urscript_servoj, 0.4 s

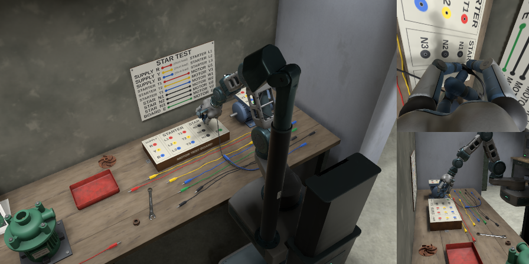R joints 18 -20 18 125 -5 6 39, 667 -7 885, 51 11 -85, 72 -60 36, 0, tips 0 -16 157, 24 0 161, 0 -23 98, 2 0 145. Torso joints 566. Base. Camera -532 624 2006, 67 -32 -67, -49 -87 -7
servoj([0.3181, -0.3538, 0.3153, 2.1826, -0.0879, 0.1002, 0.6829])
rq_move(255)
set_thumb([0.000, -0.016, 0.157])
set_index([0.024, 0.000, 0.161])
set_middle([0.000, -0.023, 0.098])
set_ring([0.002, 0.000, 0.145])
set_torso([0.566])
set_base([0.000, 0.000, 0.0000])

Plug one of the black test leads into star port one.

servoj([0.3133, -0.3578, 0.3191, 2.1976, -0.0770, 0.0731, 0.6823])
set_index([0.006, 0.000, 0.154])
set_middle([0.000, -0.023, 0.099])
set_ring([0.009, 0.000, 0.140])
set_base([0.000, 0.000, -0.0002])
